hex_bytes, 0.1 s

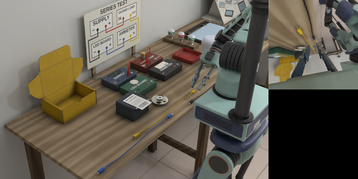R 316 1013 1619, -50 64 -59, 77 2 -63, 30. Base. Camera 1090, 0 54 84, 100 0 0

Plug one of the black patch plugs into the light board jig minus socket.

80880581F800800800C88800800800
